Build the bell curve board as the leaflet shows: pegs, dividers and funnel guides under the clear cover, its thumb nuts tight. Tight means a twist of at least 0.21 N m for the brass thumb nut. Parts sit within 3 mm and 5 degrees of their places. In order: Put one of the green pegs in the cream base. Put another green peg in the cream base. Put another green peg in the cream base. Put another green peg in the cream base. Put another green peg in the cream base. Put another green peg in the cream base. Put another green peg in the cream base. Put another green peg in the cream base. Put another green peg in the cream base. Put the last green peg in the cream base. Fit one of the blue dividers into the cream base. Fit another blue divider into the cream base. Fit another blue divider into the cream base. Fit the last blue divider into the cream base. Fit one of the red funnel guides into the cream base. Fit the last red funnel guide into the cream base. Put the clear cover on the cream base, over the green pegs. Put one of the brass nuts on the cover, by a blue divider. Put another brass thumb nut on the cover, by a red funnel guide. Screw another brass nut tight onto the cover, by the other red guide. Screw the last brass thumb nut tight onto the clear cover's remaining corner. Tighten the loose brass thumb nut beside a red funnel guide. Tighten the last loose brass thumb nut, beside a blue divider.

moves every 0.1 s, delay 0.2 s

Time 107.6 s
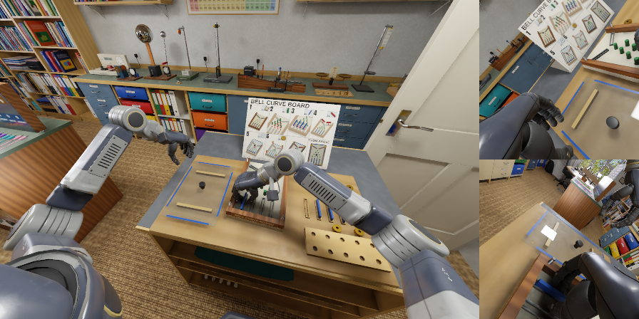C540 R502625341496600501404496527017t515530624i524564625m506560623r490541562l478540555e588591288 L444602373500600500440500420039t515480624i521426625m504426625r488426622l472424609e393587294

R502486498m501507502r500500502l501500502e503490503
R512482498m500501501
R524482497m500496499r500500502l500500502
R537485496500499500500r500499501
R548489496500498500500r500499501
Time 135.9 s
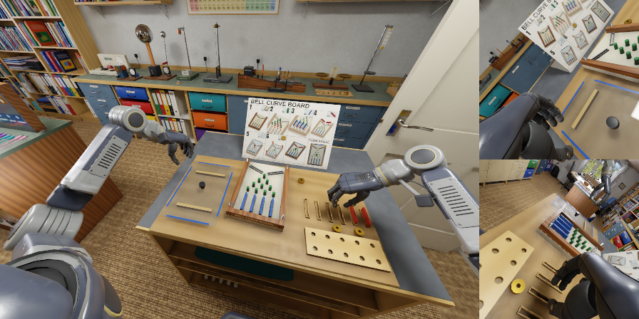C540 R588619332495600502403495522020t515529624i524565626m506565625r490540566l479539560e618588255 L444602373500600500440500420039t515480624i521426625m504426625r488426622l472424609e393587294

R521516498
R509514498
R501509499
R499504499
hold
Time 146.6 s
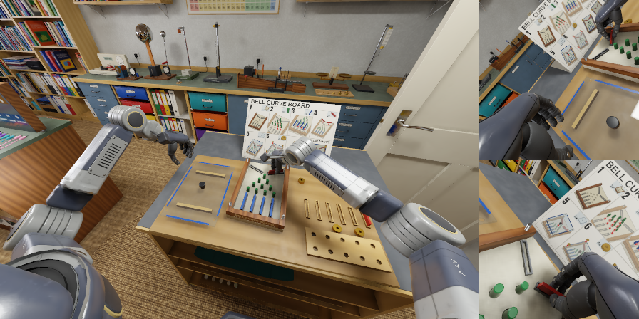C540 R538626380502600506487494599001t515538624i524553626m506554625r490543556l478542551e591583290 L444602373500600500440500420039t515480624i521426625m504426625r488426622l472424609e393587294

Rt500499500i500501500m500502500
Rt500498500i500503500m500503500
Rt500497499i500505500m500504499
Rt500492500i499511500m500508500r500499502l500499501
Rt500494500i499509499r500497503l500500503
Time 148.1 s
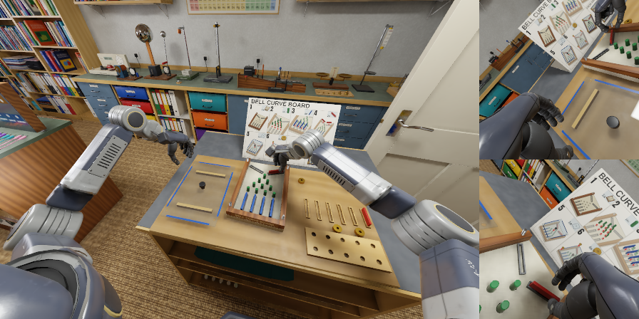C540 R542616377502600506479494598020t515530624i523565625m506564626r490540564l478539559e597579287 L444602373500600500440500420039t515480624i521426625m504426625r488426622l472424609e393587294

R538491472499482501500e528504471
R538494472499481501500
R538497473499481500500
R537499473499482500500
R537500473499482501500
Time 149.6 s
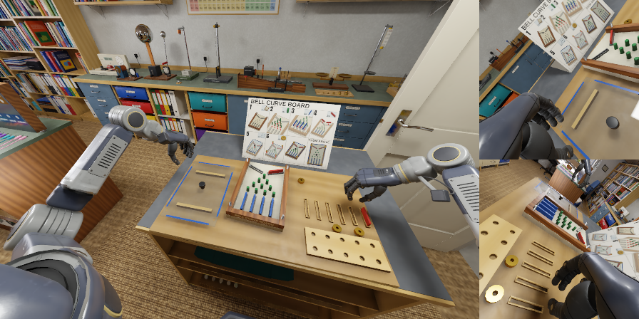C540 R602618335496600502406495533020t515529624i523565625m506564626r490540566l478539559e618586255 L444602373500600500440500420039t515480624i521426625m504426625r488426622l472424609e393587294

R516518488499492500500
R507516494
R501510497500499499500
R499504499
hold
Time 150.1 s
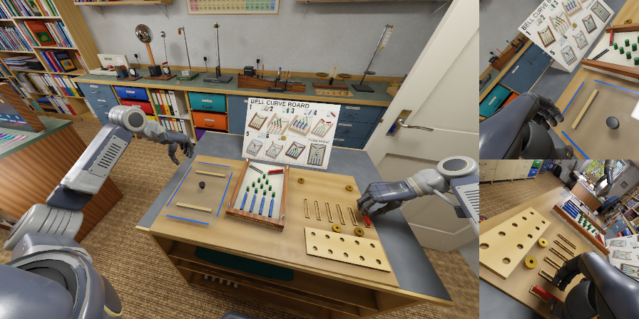C540 R610627329496600501402495521020t515529624i523565625m506564626r490540566l478539559e618586255 L444602373500600500440500420039t515480624i521426625m504426625r488426622l472424609e393587294

hold
R500499499
R500502499t500504501i500496500m500495500
R500506499
R500509499t500504500i500495500m500494500
R500509499t500506500i500495500m500494500
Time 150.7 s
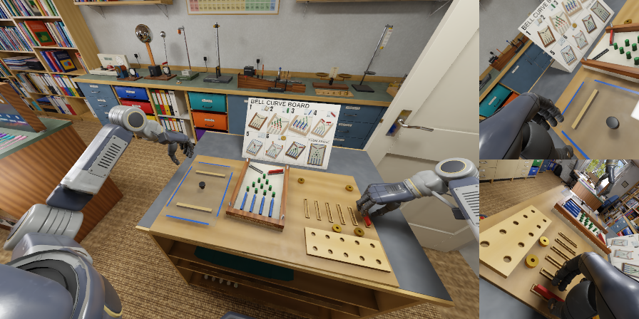C540 R610628329496600501402496521014t515532625i523562625m506560626r490540566l478539559e618587255 L444602373500600500440500420039t515480624i521426625m504426625r488426622l472424609e393587294

R500506499t500506500i500495500m500494500
R500502500t500505500i500495500m500494500
Rt500501499i500495500m500499499
R500500499t500500499i500495500
Rt500507498i500499499m500496498
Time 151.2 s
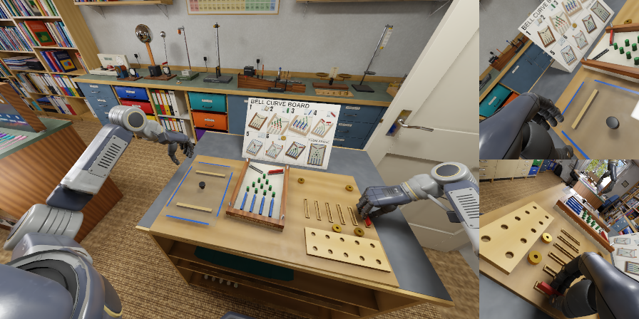C540 R610631330496600501402496521004t515536625i524555626m506555626r490540566l478539559e618588255 L444602373500600500440500420039t515480624i521426625m504426625r488426622l472424609e393587294

Rt501514496i499497498m500493498r500500498l501500498
R500495499500501500500t502520493i498494496m499490496r500500497
R499488499i498492496l501500497
R493481503500504500500m499489495r500500497
R484477508500510500500r500500497l501500498e503495498
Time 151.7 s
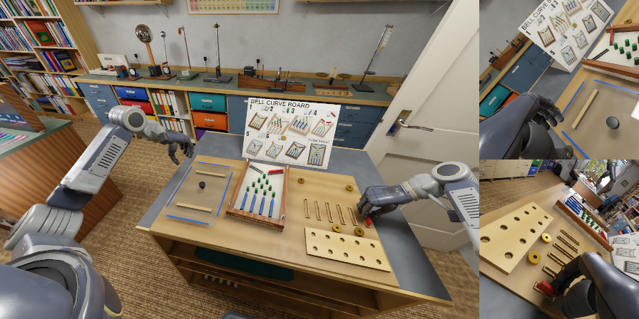C540 R610629330496600501402496522001t515539624i523555625m506554626r491540563l479539557e618588255 L444602373500600500440500420039t515480624i521426625m504426625r488426622l472424609e393587294

R477478513500514500500l500500498e502497497
R473482515500517500500m499490495r499500497l500500498e500501498
R470486517500518500500e499503498
R470489517500519500500r500501497l500501498
R470490517501519500500
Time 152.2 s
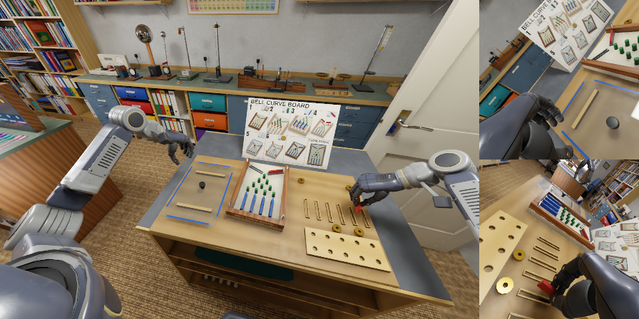C540 R598619337497600502412496546001t515539624i523555625m507554626r490540559l479539554e619587253 L444602373500600500440500420039t515480624i521426625m504426625r488426622l472424609e393587294

R471491517501519500500
R471493516500519501500r499501499l500501499
R470494516500518501500
R470494517501518500500e498495510
R470494517501519500500r500501499l500501499
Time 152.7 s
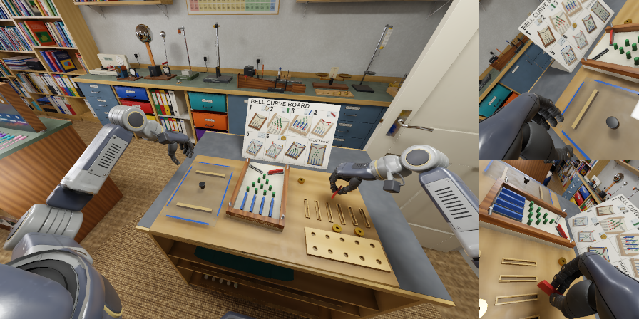C540 R582615347497600502433496574001t515539624i523555625m506554626r490542557l478541552e617588256 L444602373500600500440500420039t515480624i521426625m504426625r488426622l472424609e393587294

R471495517500519500500
R471496517500519500500
R471496517501519500500
R471496516501519500500
R470497516500519500500e486490527
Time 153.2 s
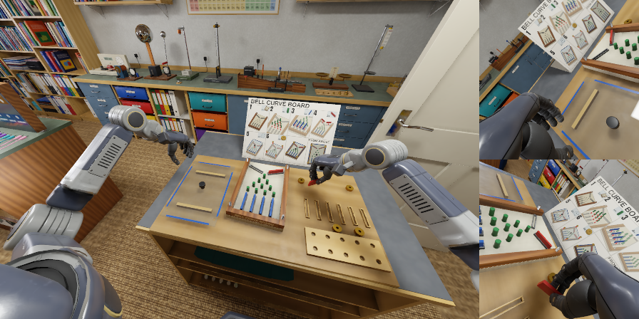C540 R566613357499600503463496593001t515539624i523555625m506554626r490542556l478542551e614584265 L444602373500600500440500420039t515480624i521426625m504426625r488426622l472424609e393587294

R470498517500519500500e482489530
R471498517501519500500e478490531
R471499516501519500500e474493531
R471499516500519500500e471492531
R471500517500519500500e467491531
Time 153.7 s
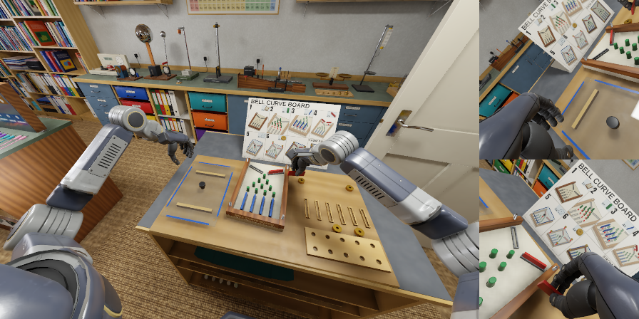C540 R550612366500600504498496600001t515539624i523555625m506554626r490542556l478542551e604579281 L444602373500600500440500420039t515480624i521426625m504426625r488426622l472424609e393587294

R471500517501519500500
R471502516501518500500
R471503516500518500500
R471503517500519500500
R471505517500519500500
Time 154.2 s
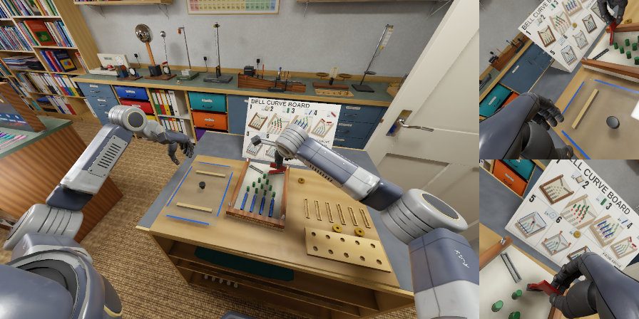C540 R534613376501600503532496595001t515539624i523555625m506554626r490542556l478542551e584575296 L444602373500600500440500420039t515480624i521426625m504426625r488426622l472424609e393587294

R472507516500518500500e447490516
R474510515501517500500
R477513513501515500500t501517494i499492497r500501500
R483516509501511500500
R492515504501506500500
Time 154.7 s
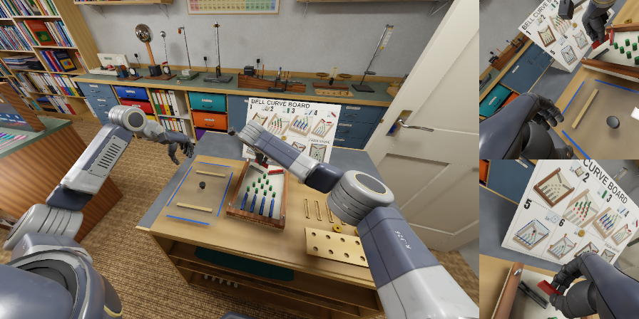C540 R519618385502600502561497579001t515539624i524555625m506554626r490543556l478542551e556572304 L444602373500600500440500420039t515480624i521426625m504426625r488426622l472424609e393587294

R499511500
hold
hold
hold
hold
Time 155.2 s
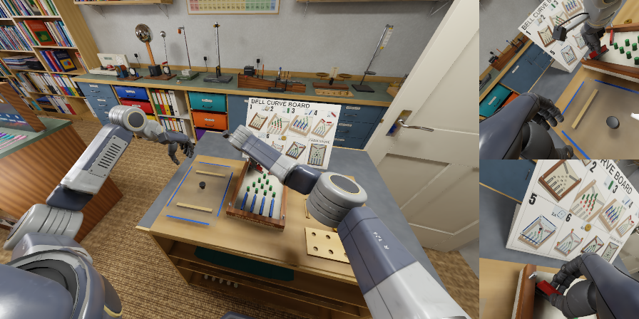C540 R517623387503600503565496576001t515539624i524555625m506554626r490543556l478542551e549573304 L444602373500600500440500420039t515480624i521426625m504426625r488426622l472424609e393587294

hold
hold
hold
R502498498
hold
R501499498
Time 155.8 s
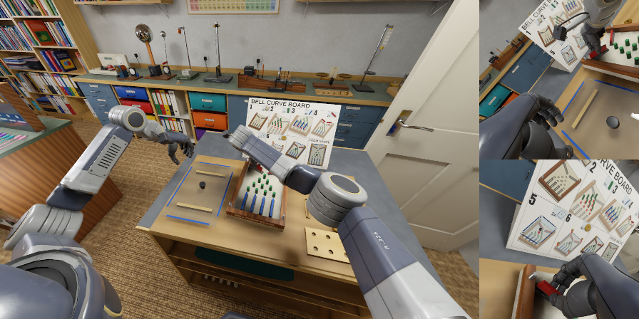C540 R517623387503600503565496576001t515539624i524555625m506554626r490543556l478542551e550573304 L444602373500600500440500420039t515480624i521426625m504426625r488426622l472424609e393587294

hold
R500500498499500499500
R500500499495498495500
R500500499492496491500
R500501498493497492500
R501502498m499489494
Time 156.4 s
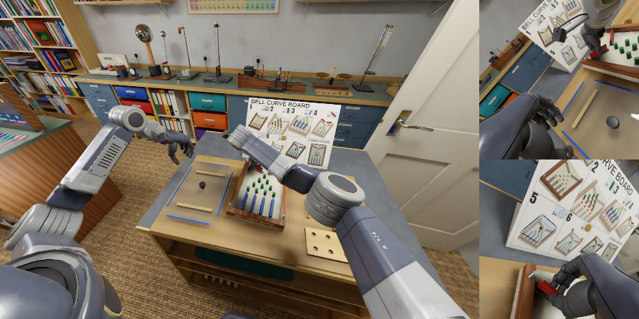C540 R517623387508600498564497577001t515539624i524555625m506554626r490543556l478542551e543571303 L444602373500600500440500420039t515480624i521426625m504426625r488426622l472424609e393587294

R500502500499500499500
R499502501500500500500
R499501500502500502500
R501502498504500503500
R502503497504500504500
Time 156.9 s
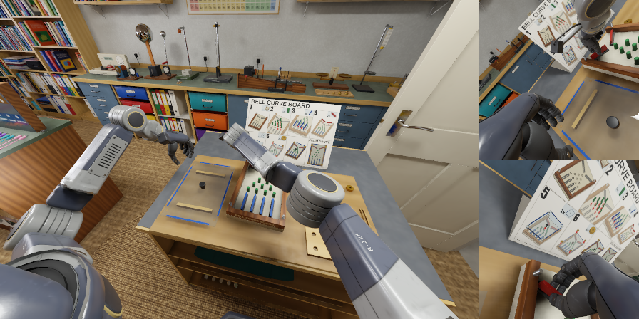C540 R517624387513599493562497578001t515538624i524555625m507554626r490543556l478542551e538571303 L444602373500600500440500420039t515480624i521426625m504426625r488426622l472424609e393587294

R502503497
R502502497501500502500
hold
hold
hold
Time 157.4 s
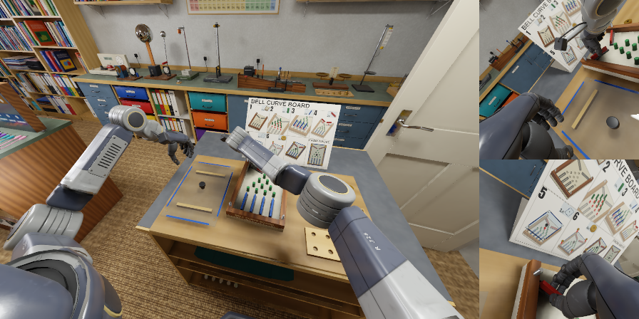C540 R517626387508600498562497578001t515538624i524555625m507554626r490543556l478542551e545573303 L444602373500600500440500420039t515480624i521426625m504426625r488426622l472424609e393587294

hold
Lt500503501i500495502m500498501r500501500
Lt500513502i501485502m500490502r500514494l501505499
Lt500523501i502475501m501479502r501530476l504522491
Lt500525499i502476498m502473500r502531457l507537470
Lt500519497i502486498m502478498r500518454l505529456
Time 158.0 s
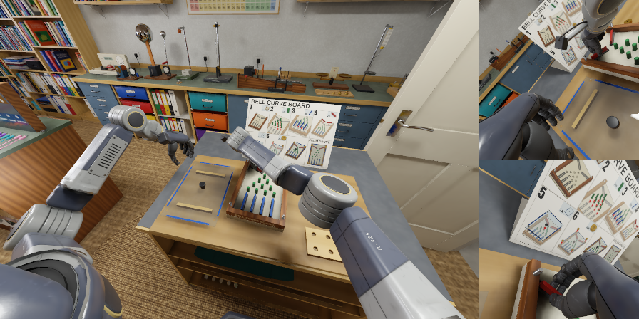C540 R517626387508600498562497578001t515538624i524555625m507554626r490543556l478542551e545573303 L444602373500600500440500420056t515489626i521416627m504419627r488435618l473427609e393587294

Li501493498r500503472l502513465
Lr501500491l500501481
Lr501500498
Rt501513496i498494498m499492496 L501500498t500496501i500504500m500504500r501500497l501499496
Rt500505499i499498500m500497499 L505503495t500489501i500512500m500512500
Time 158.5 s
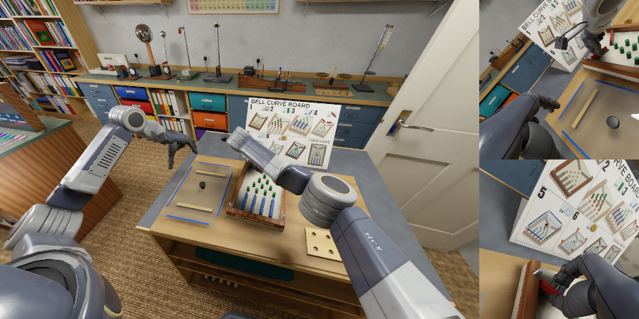C540 R517626387508600498562497578001t515538624i524555625m507554626r490543556l478542551e545573303 L444602373500600500440500420096t515512623i524396625m506394625r489460569l478462562e393587294

R500498498t500499500i500501500m500501500 L509507492t500488501i500510500m500512500
Rt500498500i501502500m500502500 L515513488501499500500t500488500i500507499m500512500
R501499498t500497499i501503499m500503499 L520518484t500488500i500509499m500512500
Rt500496500i500504500m500504500 L524522480501499499500t500488500i500511500m500512500
Rt500493499i500508500m500509499r500498503l501498502 L525524480t500487500i500511500m500512500
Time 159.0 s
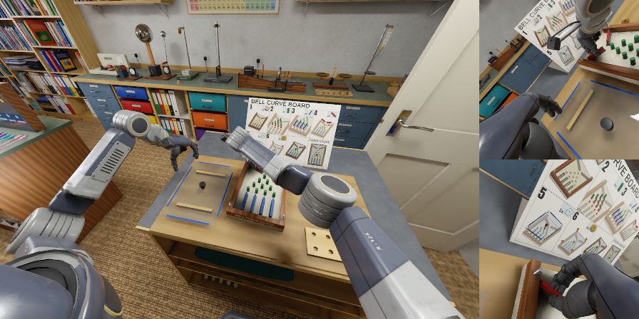C540 R517626387508600498562497578005t515536625i524556625m507556626r490543556l478542551e545573303 L449607369500600501440501420074t515497624i523409626m506408625r490460566l479461559e394592292

Rt500495500i499506501r500497504l500499503 L522523483t500489500i500511500m500512500e504516491
Rm499505500r500498507l501498506 L516520486t500498500i500502500m500502500
Rl500499504 L509516492t501487498i500507499m500506498r500500498l500500498
R501498498r500500504 L504512496500499500500t500497500i500503500m500503500r500501500l500500501
R501492498r500500502l500500502 Li500502500m500502500r500501500l500500501
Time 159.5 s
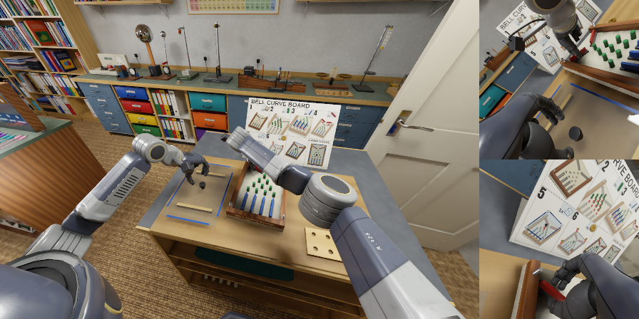C540 R517626387508600498562497578020t515529624i524564626m506565625r490540562l479540556e545573303 L460619361501600501441502420045t515483624i523423626m506423625r490460566l479461559e396601287

R502484498500499500500r500500502l501499502 L501501498t500489498i500507499m500507499r500500499l500500499
R509478494500497500500r500500502l501500502 Lt500502500i500501500m500500501r500499500l500501500
R519476489500495500500 L501499499i500499500l500500501
R532478483500492501500l500500501e555498498 Lm500497501r500500501l500500501
R541481477499490501500e564499492
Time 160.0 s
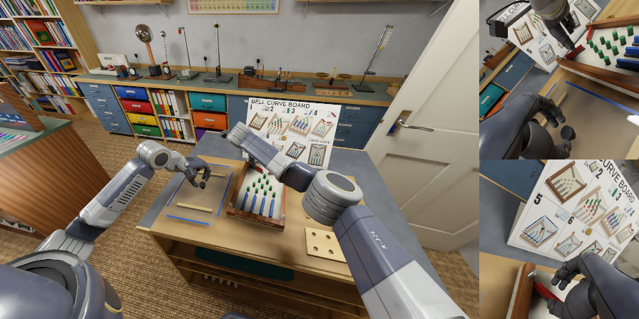C540 R519619385508600498560497580020t515529624i524564626m506565626r490540566l479539559e554571304 L460621361501600501442502419031t515475624i523429625m506429625r490460565l479461559e397602286

R545484475499488501500e564501486
R545486474499487502500
R546489474499487502500
R546490474499487501500
R546492474499487501500e548505467
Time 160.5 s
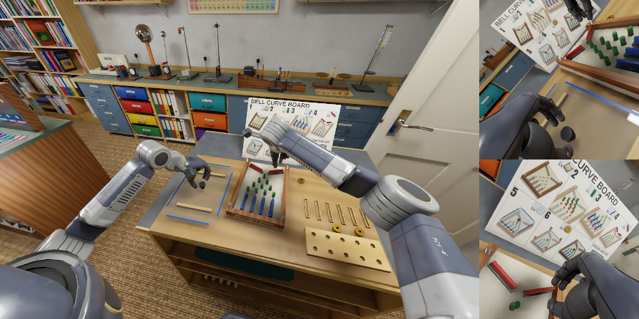C540 R541609374506600499542498591020t515529624i524564626m506565626r490540566l479539560e587573295 L460621361501600501441502419038t515480624i523427625m506427625r490460566l478461560e396602286

R547492474499487502500e545504463
R547493474499488502500e540507460
R546494474500488501500e534508459
R546494475500487501500e529508458
R546495475499487501500e524508459
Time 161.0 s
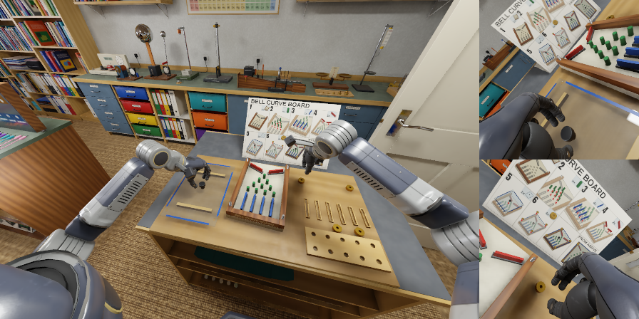C540 R566605360504600500519499598020t515529624i524564626m506565626r490540566l479539560e611576274 L460621361501600501441502419038t515480624i523427625m506427625r490460566l478461560e396602286

R546495474499487502500e520508459
R545495474499487502500e516508460
R545496475500487501500e512507464
R543497476500488501500e508506470
R536497479500490501500e505504477
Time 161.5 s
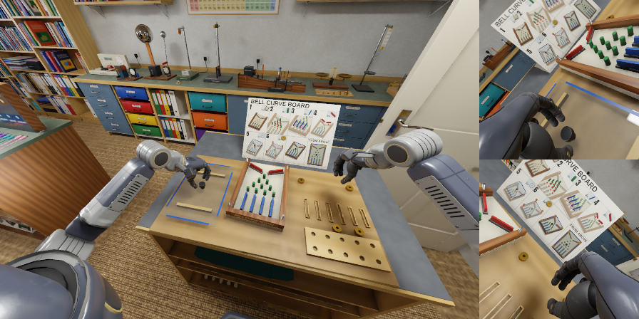C540 R591603347501600500495500600020t515529624i524564626m506565626r490540566l479539560e621581252 L460621361501600501441502419038t515480624i523427625m506427625r490460566l478461560e396602286

R529497483500492501500
R521499488499494500500
R513499492499496500500
R506499496500498500500
hold
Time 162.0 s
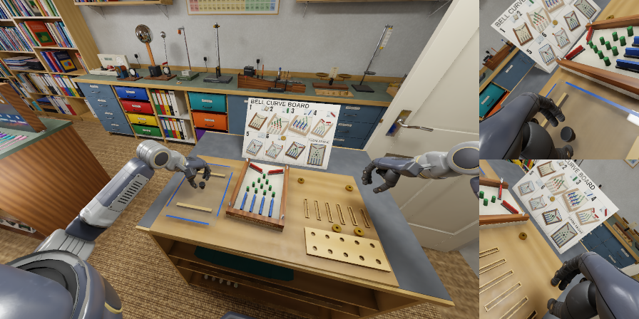C540 R607602338500600500479500598020t515529624i524564626m506565626r490540566l479539560e623583243 L460621361501600502441502419038t515480624i523427625m506427625r490460566l478461560e396602287

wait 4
R499500499
hold
R499499499
R499499499
hold
hold
L500503499
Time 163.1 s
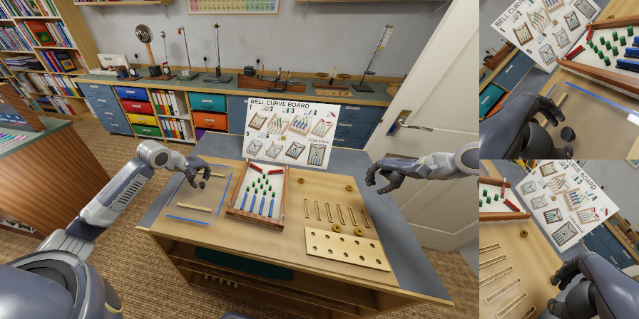C540 R608602338500600500478500598020t515529624i524564626m506565626r490540566l479539560e623583242 L460621361501600501441502419038t515480624i523427625m506427625r490460566l478461560e396602286

L501508499
L500510499
L500510499
L500508499
L499505499
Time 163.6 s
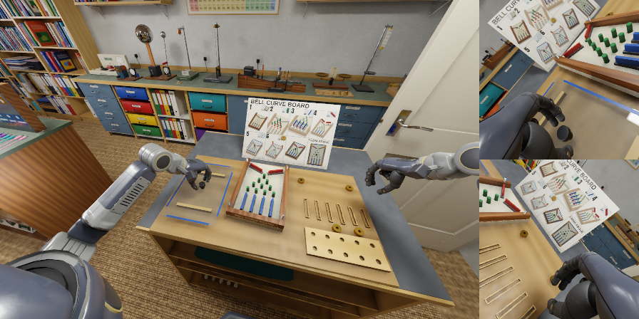C540 R608602338500600500478500598020t515529624i524564626m506565626r490540566l479539560e623583242 L460625361501600501442502419038t515480624i523427625m506427625r490460566l478461560e397604285

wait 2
L500499499
hold
Lt500496500i500503500m500504500
Lt500488500i500511500m500511500
Lt500496500i500501500m500502500
Lt501486497i499506499m500506498r500500498l501500498
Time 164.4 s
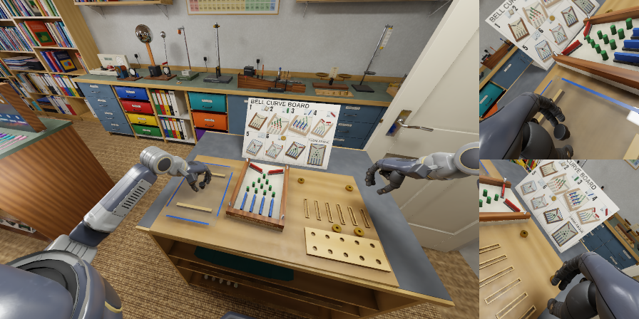C540 R608602338500600500478500598020t515529624i524564626m506565626r490540566l479539560e623583242 L460626361501600501441502419034t515478624i523428625m506429626r490460566l478461560e397605284

Lt502477492i499510497m500511495r500500497l501500497
Lt503469487i498517495m499517493r500500497
Lt502476491i499512496m499513495r500500497l501500497
Li498512496m500513495r500500497
L500498500500500499500t503476491m500513495r500500497l500500498
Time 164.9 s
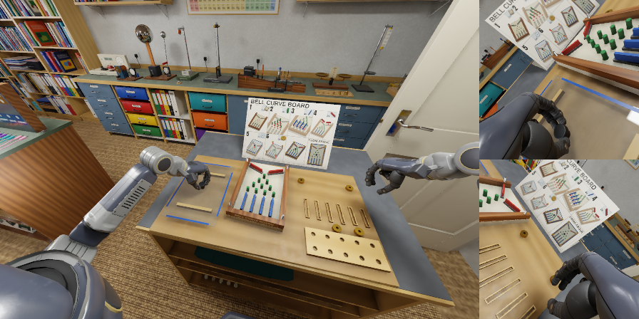C540 R608602338500600500478500598020t515529624i524564626m506565626r490540566l479539560e623583242 L460627361501600501441502419017t516467623i523435625m506435624r490460563l479461557e397605284

L500493500t503475490r500500497l500500498
L500486499i499513496m500514494l500500498
L500477498t503473488r500499497l500499498
L503471499t502474489l500499498e495482513
L512470499500501500500
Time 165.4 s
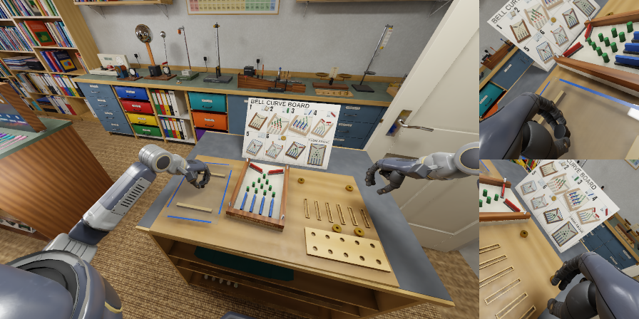C540 R608602338500600500478500598020t515529624i524564626m506565626r490540566l479539560e623583242 L460623361502600501441502419017t517468623i524435625m506435625r491460559l479461553e397603286

L523473498t501476490i497512496r499499499l500499499
L534479498500501500500m499512495
L541484498501501500500t501477491i498511497r499499499l500499499
L545488498501502500500t501478492r500498499e520487530
L546491497500502500500e523487529
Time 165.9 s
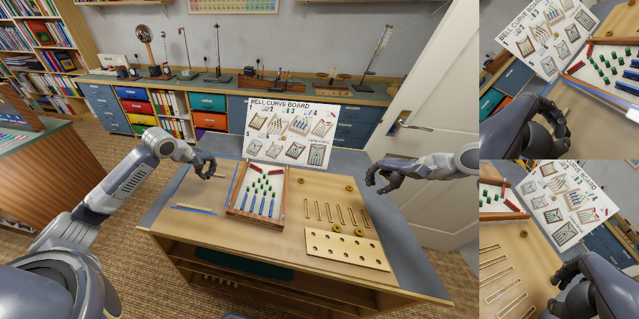C540 R608602338500600500478500598020t515529624i524564626m506565626r490540566l479539560e623583242 L472610361501600501440502420017t516468623i523435625m506435625r490459557l478459551e401594299

L545494497e526490527
L546497497500501500500t501479492i498510497m500511496e529492525
L546499498500502500500t501480492m500510496e529493522
L545500498501502499500t500481493i498509497e532492520
L542502498e530495516
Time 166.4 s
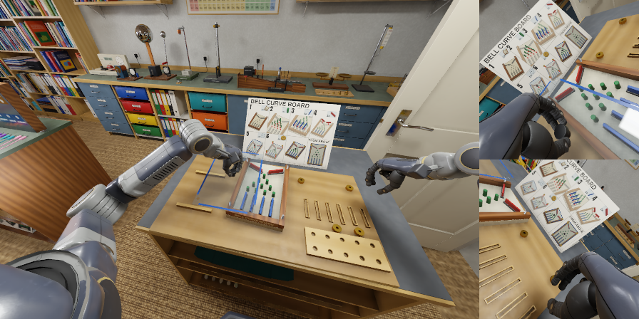C540 R608602337500600500478500598020t515529624i524564626m506565626r490540566l479539560e623583242 L497607360501600501438501422017t516468623i524435625m506435625r490457556l478459551e416588313

L538504497501501500500e529498513
L531506498500501500500e523500509
L523507498500501499500e518500506
L513507499t501480493i499510497
L505507499
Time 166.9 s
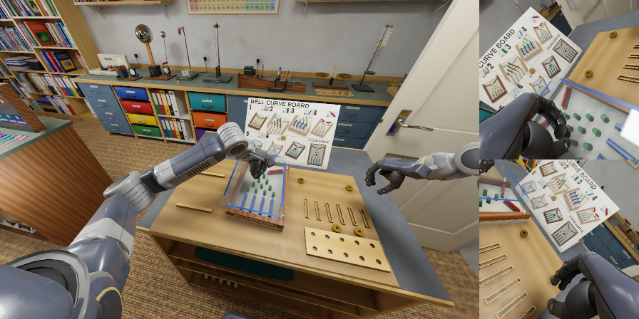C540 R608602337500600500478500598020t515529624i524564626m506565626r490540566l479539560e622583242 L518610359501600501436502423018t516468623i523435625m506435625r490457556l478459551e429587320

L500504499
hold
hold
hold
hold
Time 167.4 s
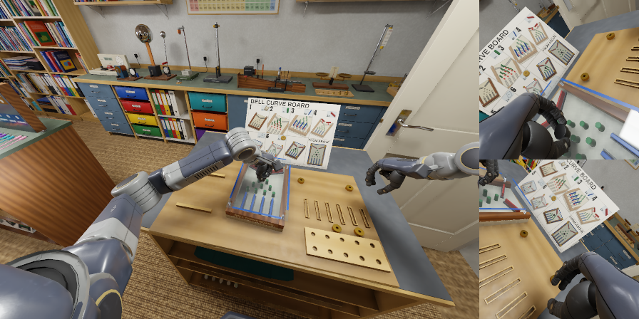C540 R608602337500600500478500598020t515529624i524564626m506565626r490540566l479539560e623583242 L520613359502600501436502423018t516468624i524435625m506435625r490457556l478459551e430588319

L498499499
hold
hold
hold
L499498499500501500500
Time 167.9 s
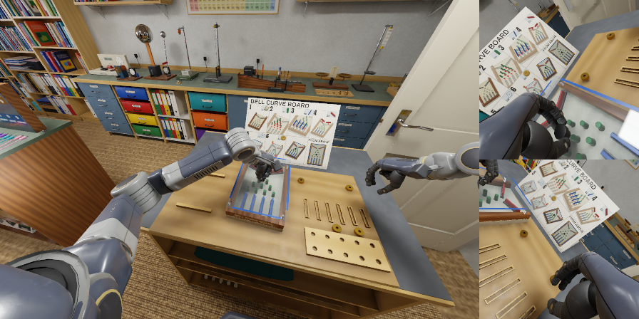C540 R608602337500600500478500598020t515529624i524564626m506565626r490540566l479539560e623583242 L520613359502600501436502423018t516468624i524435625m506435625r490457556l478459551e430588319

L498499498500502501500
L497501499
L498502499
L499503499
L499504499
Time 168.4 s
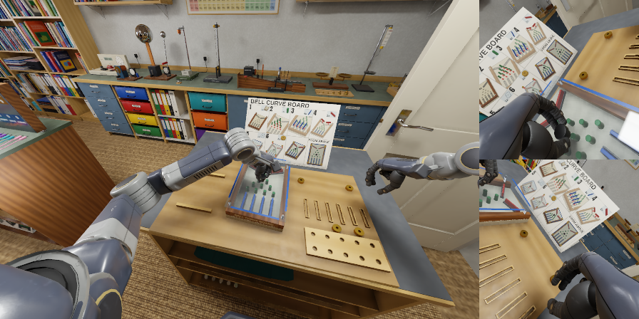C540 R608602337500600500478500598020t515529624i524564626m506565626r490540566l479539560e623583242 L520614359501600501434502425018t516468624i524435625m506435625r490457556l478459551e430588319

L499504499
L499504499
L499503499
L498503499
L498504499
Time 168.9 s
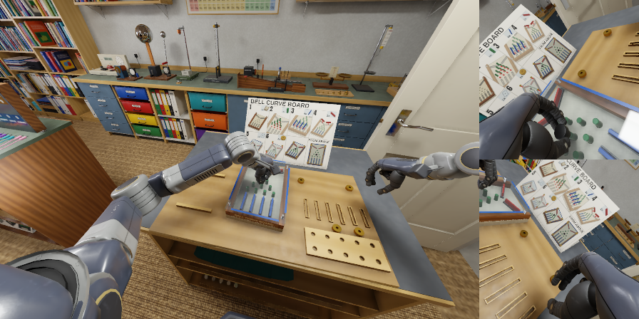C540 R608602337500600500478500598020t515529624i524564626m506565626r490540566l479539560e623583242 L520616359501600501434501425018t516468624i524435625m506435625r490457556l478459551e430590318

L499504499
L499502499
hold
hold
R494501503t500496500i500504500m500503500 L499499499t501485495i498507498m500508497
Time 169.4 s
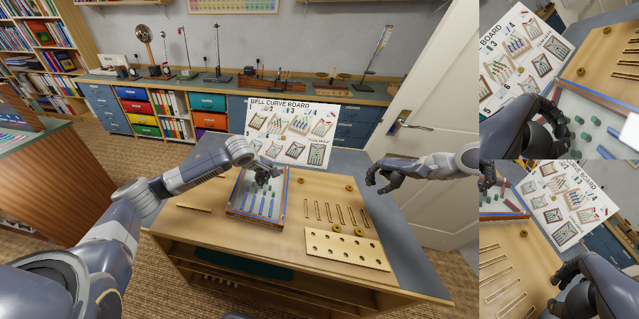C540 R608602337500600500478500598020t515529624i524564626m506565626r490540566l479539560e623583242 L520619359501600501434502425018t516468624i524435625m506435625r490457556l478459551e429591318

R487503509t500490500i500510500m500509500 Lt500495498i499502499m500503499
R479507515t500491500 Lt500501500i500499500m500499500
R473510520e495499521 Lt500502500i501498500m500498500
R468512525e493499526 Lt500503500i500497500m500497500
R464513528e490500530 Lt500504500i500496500m500496500
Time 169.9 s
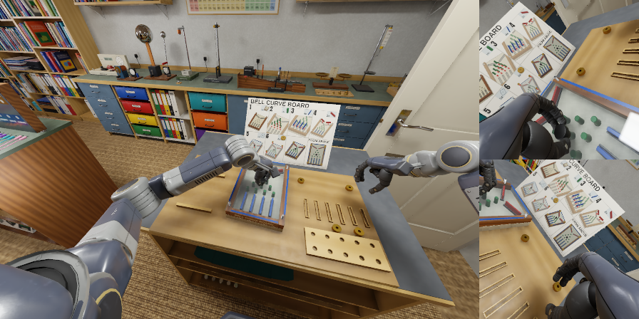C540 R600605344500600500478500598038t515520624i524574626m506573626r490540566l479539560e621583248 L520619359501600501434502425022t516470624i524433625m506433625r490457556l478459551e429591318

R462516529 Lt500508500i500494500m500494500r500502504l500500503
R463517528 Li500496500r500501504l500501503
R463517528 Lt499505500r500502507l501502506
R464518528 L499498499l500501504
R465519526e481501529 L499492499t499502501r500500503l500500503
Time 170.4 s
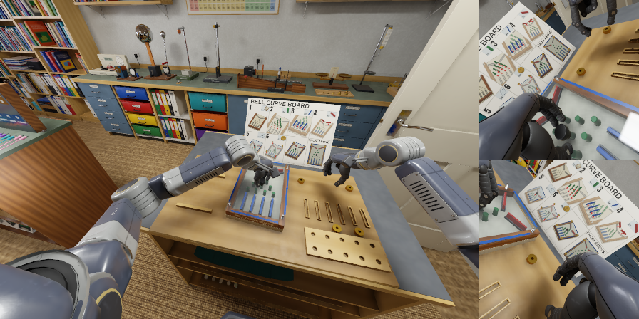C540 R580614360500600500478500598039t515520624i524574626m506574626r490540566l479539560e614585264 L520619359501600501434502425036t516478624i524427625m506427625r490459560l478460554e430591318

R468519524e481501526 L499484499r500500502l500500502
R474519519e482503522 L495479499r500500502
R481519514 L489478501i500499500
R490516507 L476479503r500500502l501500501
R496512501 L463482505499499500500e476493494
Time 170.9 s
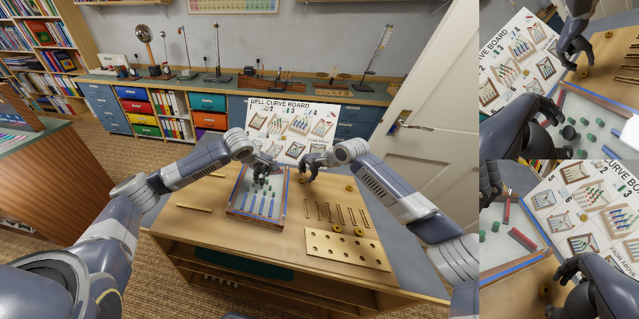C540 R565625372500600500478500598039t515520624i524574626m506574626r490540566l479539560e605586276 L518611359501600501434502424038t515480625i524427625m506427625r490459565l478460558e429587319

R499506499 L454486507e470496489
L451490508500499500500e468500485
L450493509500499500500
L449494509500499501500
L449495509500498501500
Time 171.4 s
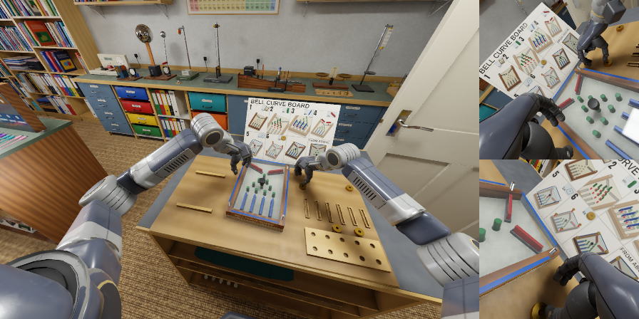C540 R564629373500600500478500598039t515520624i524574626m506574626r490540566l479539560e604588277 L494604364501600501436502423039t515480625i524426625m506427625r490459566l479460559e413586312

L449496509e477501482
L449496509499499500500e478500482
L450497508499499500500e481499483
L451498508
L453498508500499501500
